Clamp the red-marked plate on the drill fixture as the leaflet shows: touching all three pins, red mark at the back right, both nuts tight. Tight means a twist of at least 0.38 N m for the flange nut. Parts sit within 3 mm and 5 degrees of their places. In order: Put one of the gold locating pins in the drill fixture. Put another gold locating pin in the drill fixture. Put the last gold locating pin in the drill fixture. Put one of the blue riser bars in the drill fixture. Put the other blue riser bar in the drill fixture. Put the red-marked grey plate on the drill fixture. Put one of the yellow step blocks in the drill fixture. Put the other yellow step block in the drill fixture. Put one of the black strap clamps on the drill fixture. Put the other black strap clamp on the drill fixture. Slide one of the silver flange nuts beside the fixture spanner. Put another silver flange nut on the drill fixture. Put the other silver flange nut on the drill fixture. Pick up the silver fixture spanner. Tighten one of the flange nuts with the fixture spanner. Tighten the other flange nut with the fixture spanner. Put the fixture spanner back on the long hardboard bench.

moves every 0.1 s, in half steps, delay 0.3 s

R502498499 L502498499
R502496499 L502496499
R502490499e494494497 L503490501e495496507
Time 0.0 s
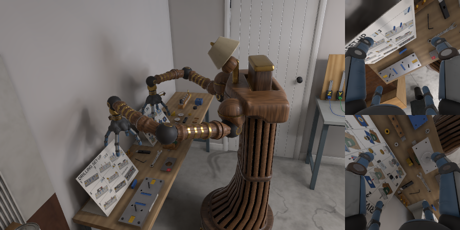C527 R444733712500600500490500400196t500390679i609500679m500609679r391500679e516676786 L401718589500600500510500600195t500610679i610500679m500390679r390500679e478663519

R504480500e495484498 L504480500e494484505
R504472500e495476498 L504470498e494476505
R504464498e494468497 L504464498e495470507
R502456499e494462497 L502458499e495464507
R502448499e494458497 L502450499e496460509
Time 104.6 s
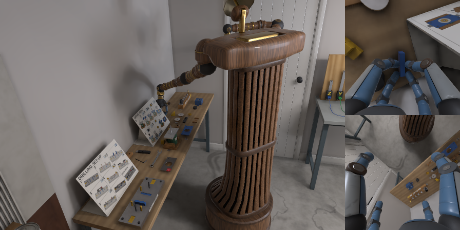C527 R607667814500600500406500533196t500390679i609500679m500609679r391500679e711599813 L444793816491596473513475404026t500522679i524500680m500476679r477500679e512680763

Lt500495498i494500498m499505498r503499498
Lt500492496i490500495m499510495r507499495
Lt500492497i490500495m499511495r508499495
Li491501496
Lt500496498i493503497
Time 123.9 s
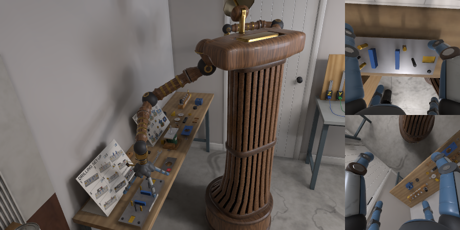C527 R607667814501600500406501533196t500390679i609500679m500609679r391500679e711599814 L435778560501600499451501587179t500598679i646500658m500399679r354500658e444676658

L543496588502472499500t500493500m500512500e501482585
L544496590502472499500t500492500m500512500e504480581
L544494590504474498500t500492500m500512500e506478580
L544492590502474499500t500492500m500512500e509474579
L544494590502474499500t500492500m500512500e511470578
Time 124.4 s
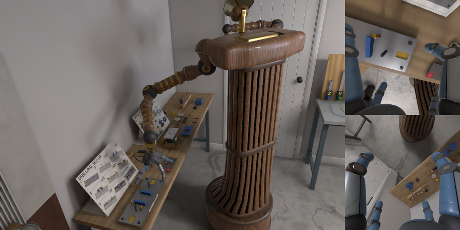C527 R607667814501600500406501533196t500390679i609500679m500609679r391500679e711599814 L448776587500600498428501570149t500588679i646500658m500420679r354500658e443671688

L542494591503474501500t500492500m500512500
L544494590502472499500t500492500m500512500
L542492586502474499500t500492500m500510500
L537494576504478498500t500489500m500505500
L530496559504482498500t500488500m500503500
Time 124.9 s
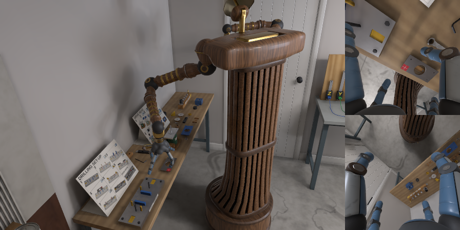C527 R607667814501600500406501533196t500390679i609500679m500609679r391500679e711599814 L458775610499600499414500551121t500576679i646500658m500436679r354500658e446665705

L516498530502490499500t500488500e505478522
L506500508t500499500m500504500
Lt500496499i498500502m500509498r502500502
Lt500496500i500500499m499500500r500499500
Lt500493499i499500500m500505499r501500501
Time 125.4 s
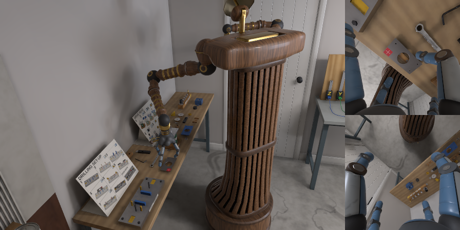C527 R607667814501600500406501533196t500390679i609500679m500609679r391500679e711599814 L466773628500600500406500534094t500559679i646500658m500445679r354500658e450657719

Lt500497500i501500499m500496501r499500499
L502502499i503500497
L502512499i503500497
L500524500i505500496
L500532500m500499500
